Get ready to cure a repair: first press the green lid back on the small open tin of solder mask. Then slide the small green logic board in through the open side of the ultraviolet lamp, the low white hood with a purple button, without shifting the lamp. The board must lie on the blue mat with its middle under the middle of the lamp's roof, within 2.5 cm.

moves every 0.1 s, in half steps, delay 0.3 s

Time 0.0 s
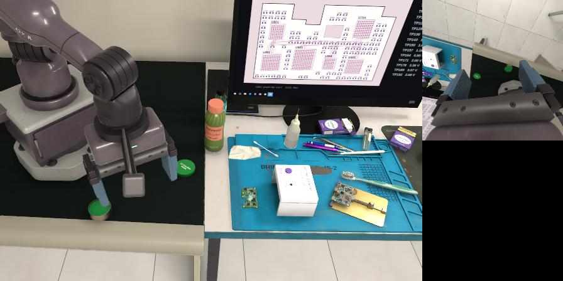C543 R472613341506600498411505455094e408544381

hold
R502504504504508498500
R504508510508520492500
R507514520515538487500
R513518527523554483500
R516524535531568483500
R518528539537578484500
R520530541543584486500
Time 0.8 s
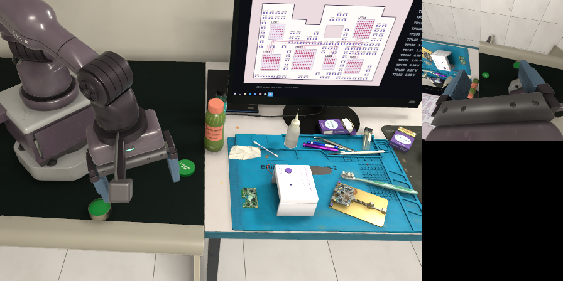C543 R473615344513599504404514474094e407544381

R520530541547584488500
R522530541550582492500
R520530541552582498500
R520532541554580502500
R520532541556578505496
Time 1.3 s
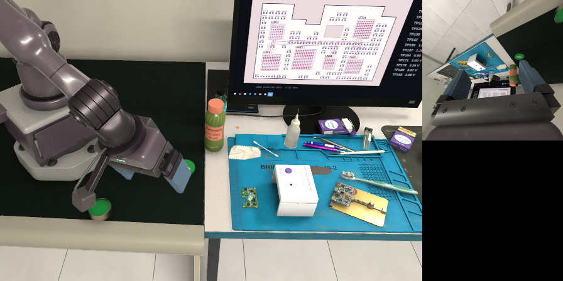C543 R478622354536591522417521551094e405545381

R520532541558576509500
R518530543560574511500
R518532543561574513500
R516532543563572515500
R516532543563570517500
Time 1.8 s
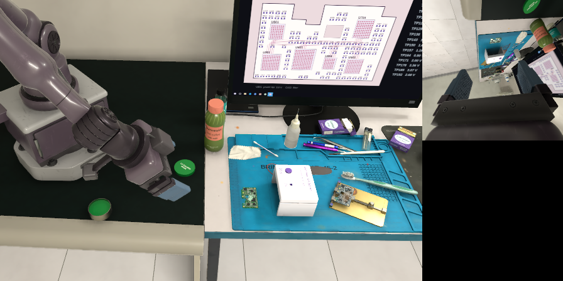C543 R484631365553578533474478594090e405547378

R514532543563570519496
R512534545563568521500
R510536544565568523497
R510536546565568523500
R508536546565566523500
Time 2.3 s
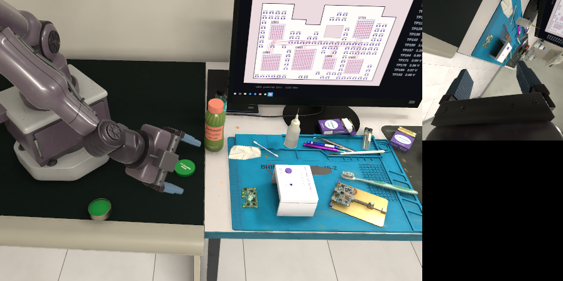C543 R488640377565567535538431561086e406552373

R504536544561562523500
R500534542553556520500
R498530540549552518495e422658448
R496530540549552518500e433666467
R496534542549556518500e463642484
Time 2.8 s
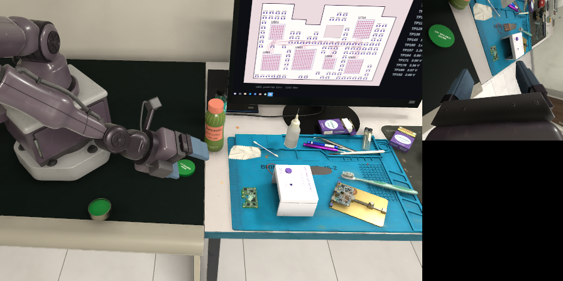C543 R490649388572562532568427491083e402566363

R492538548551560520497e486616495
R490542552553564520500e498604504
R486544551553564518500e502606510
R484544551549560516500e503600518
R482542545539552514497e507582518
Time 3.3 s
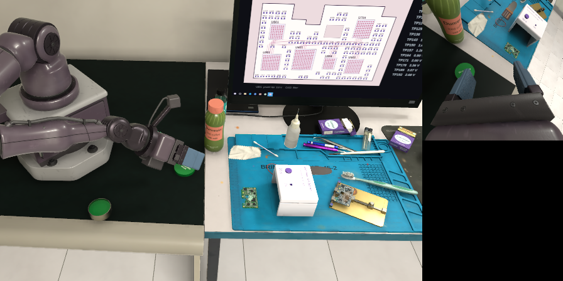C543 R489659401575562521553462424075e389604355

R484536533528536509500e509554514
R491526520516522505500e508526508
R496514508508510502500e508504498
Re508488494
Re510482492
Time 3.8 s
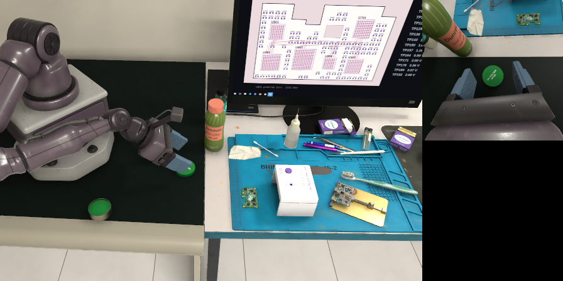C543 R485668411575565511517497401072e390627359

hold
hold
R510516500e520496495
R520530503500500500494e538496492
R518534501e538494494
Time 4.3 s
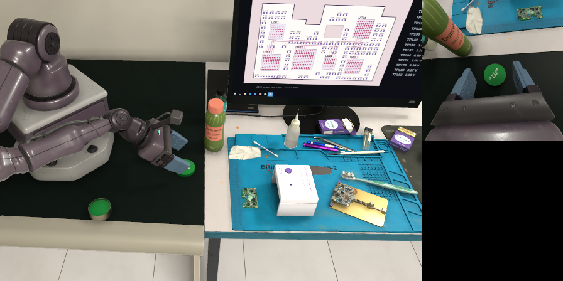C543 R484670412575566510512500401072e392626359

R508528500e526494495
R504516500e514496497
hold
hold
R498500500500500500460
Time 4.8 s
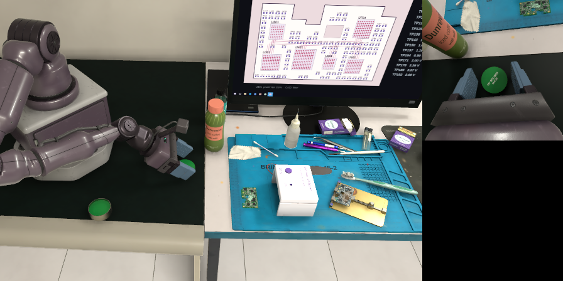C543 R488677413575566510513500401066e399625357

R498500500500500500460e504494498
R500500500500500500460e508490496
R502500500500500500490e508492496
R500500500500500500490e504496498
R500500500500500500490e506494498
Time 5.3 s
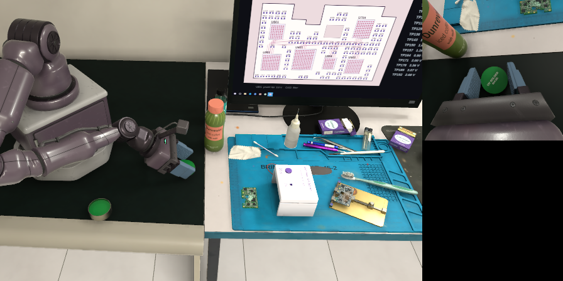C543 R487677413575566510512500401053e400624357

Re508490496
hold
hold
hold
hold
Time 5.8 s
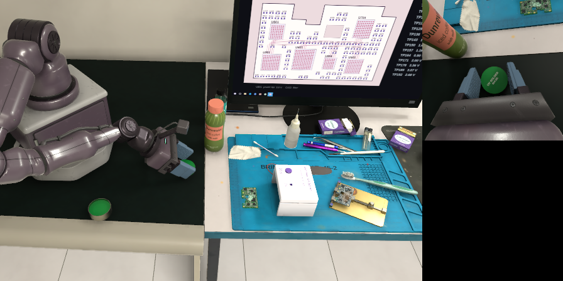C543 R488677413575566510512500401053e402622356

hold
R494478492500498500500
R487456479
R468448455498494500500e464388488
R451456434500492500500e446356498
R445472435500492500500e439378511
R448488450e451412518
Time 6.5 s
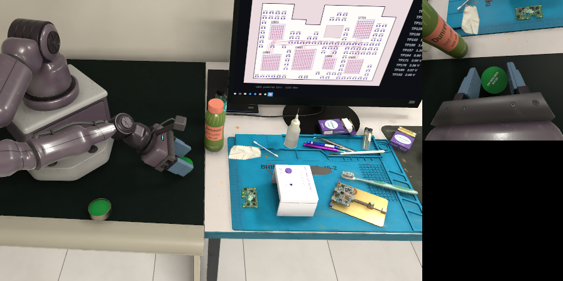C543 R486673411575566510513500401053e400616355

R452496458500496500500e477416519
R452498460e497412522
R450500464e505420522
R449502468e507434522
R449502468500498500500e507444522
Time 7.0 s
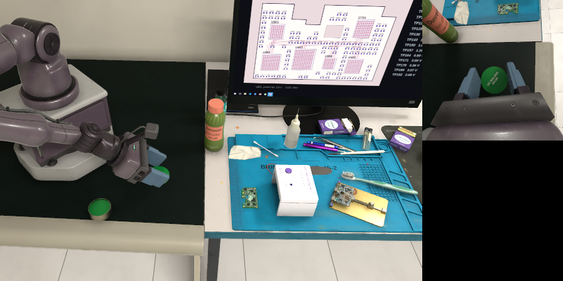C543 R472666395574565515519500402053e388587357

R439504465e505450522
R426508463500500500500e501456522
R423510467e501470516
R437516475502502500500e506486506
R459516484e510498498
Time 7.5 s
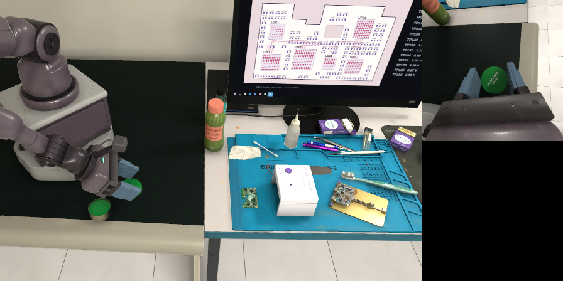C543 R456667386574566515520499402053e389569364

R482510493e514500497
Re516498497
Re518496497
R500500500
hold
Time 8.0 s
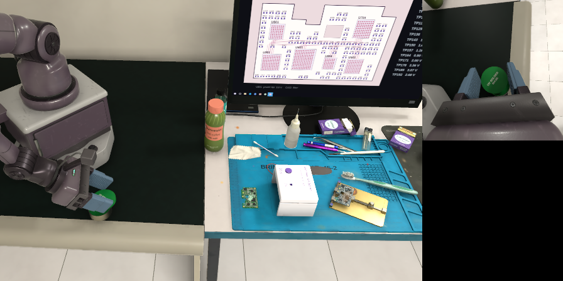C543 R444670381574566515519500402053e390565365

hold
R498504494497500512500e534484504
R495510488495500526500e560470509
R496514490493500532500e560472511
R496514496495500528500
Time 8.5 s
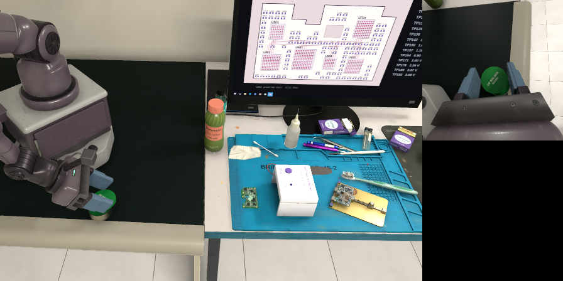C543 R444670380573566514519500402053e393565365

R494508498497500516500
R490504498
R490502498503500488500
R492502498505500476500
R494504498505500470500e471536479
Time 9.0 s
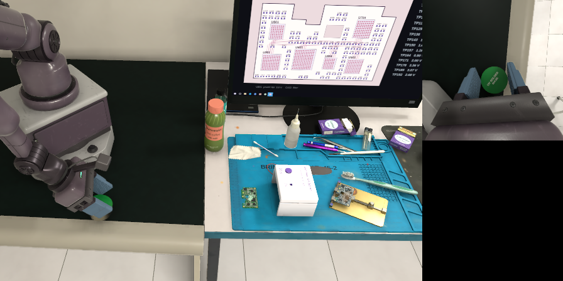C543 R443673379558581511519500402053e404559367

R494504500505500472500e487538479
R496502502503500482500e497524486
hold
hold
hold
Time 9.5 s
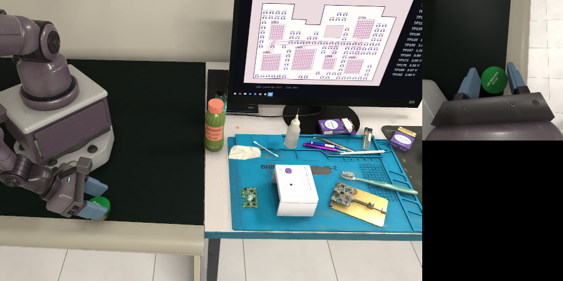C543 R441674378573567514519500402053e398566363

R500500500500500500511
hold
hold
hold
R500496500
R500488500
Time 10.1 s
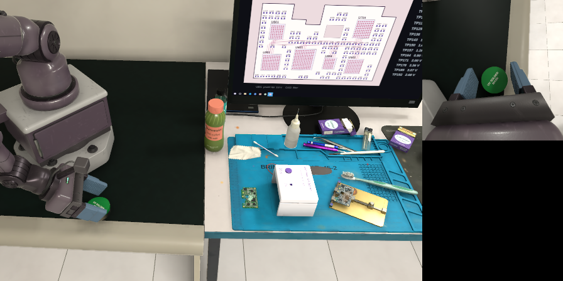C543 R441674378574566514519500402064e398567363

R500486500500500500496
hold
R500498500
hold
R500500500500500500470
hold
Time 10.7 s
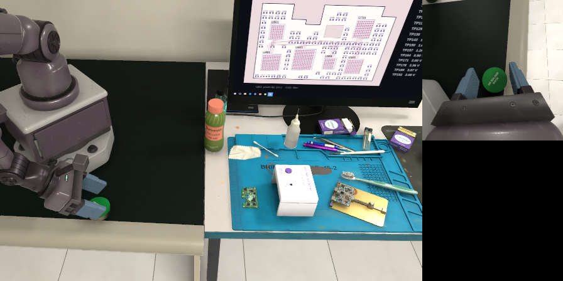C543 R441672378574566514519500402060e398565364

hold
hold
R500502500
R500508500
R500514500
R500516500
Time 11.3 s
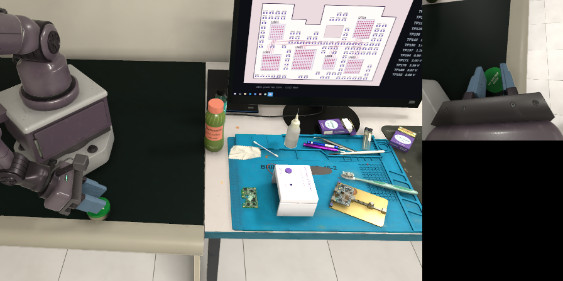C543 R441672378574566514519500402030e398565364

R498516498
R498518498
R498520500
hold
hold
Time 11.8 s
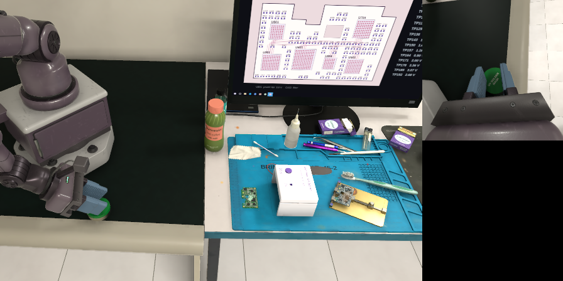C543 R441673378575565514519500402030e398567363

R514492501500500502500
R536468504500502500500
R574458509500504494500
R597468514500506492505
R611482515500508490500
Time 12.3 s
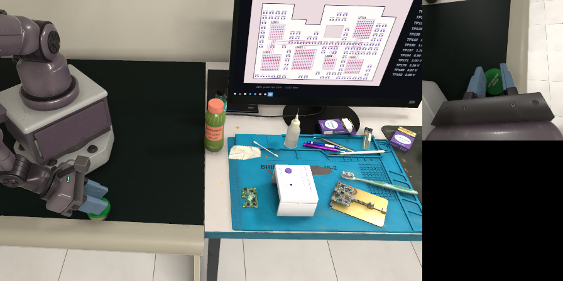C543 R443671379575565514519500402030e399566363

R615492517500508490505
R615498515501508488500
R613500515501506488507
R613504515501506488500
R616506513501508488509e582536504
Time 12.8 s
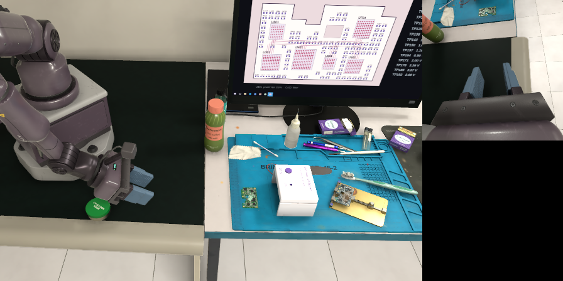C543 R467666382580559510514499401040e411565364

R616508513501508488500e584538510
R613512515501508488510e577542513
R611518515501508488500e573550513
R606524513500506490504e567554517
R582530510500504492500e553552514
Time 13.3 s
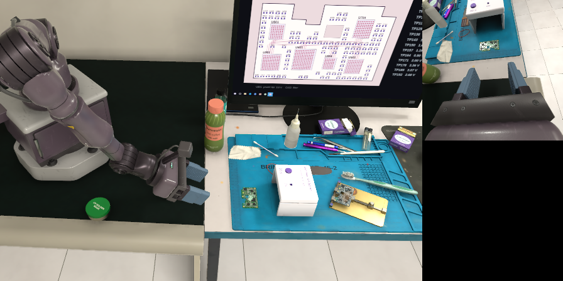C543 R497667386586551506507499400056e431574364

R550532504500504494500e536546510
R524522501
R508508498
hold
hold
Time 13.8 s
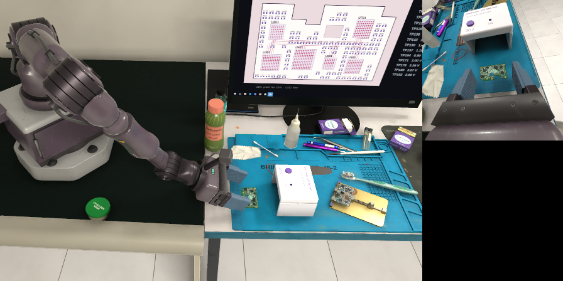C543 R521674389590543502502500400070e446587367

R500508500
R500514500500500500495
R500512500
R500506500
hold
hold
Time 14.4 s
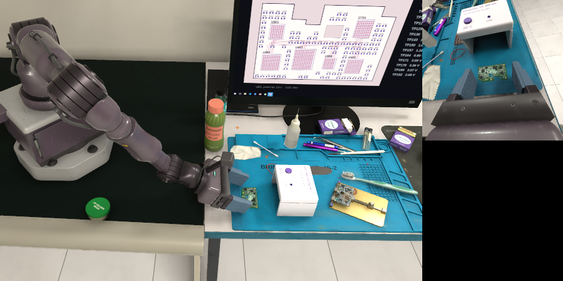C543 R522676389590543502502500400070e448590367

R498502498500500500484
hold
hold
hold
R500502500500500502494
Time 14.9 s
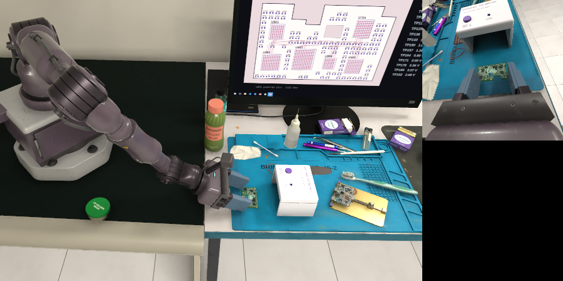C543 R522677389590543502502500400054e447591367

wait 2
R500500500500500500508
R504498500
R514498501
R528498501
R538500504
R544500504
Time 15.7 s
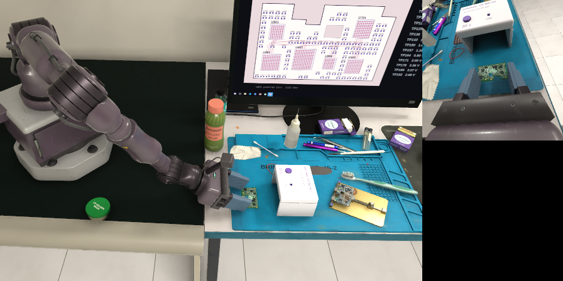C543 R522677389590543502502500400053e448590367

R546500504
R546498502500502500500e512520505
R542500502
R538500500
R532500501
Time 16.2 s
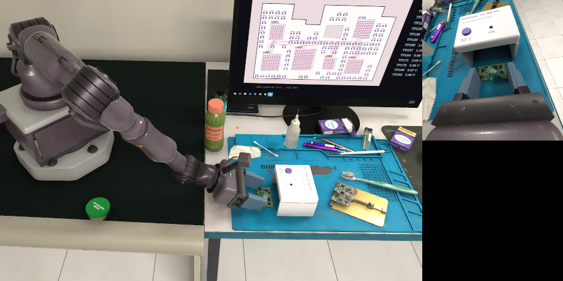C543 R531677390590543502502500400054e452592370

R524500501
R514500501
hold
R500500500
hold
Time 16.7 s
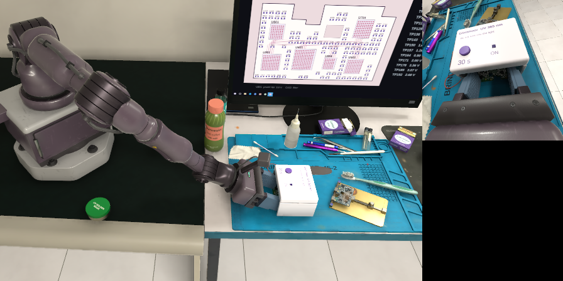C543 R542677390590543501501500400054e455596372

R500500500500500500510
R500500500500500500504
R498500500
R492498500
R484498499
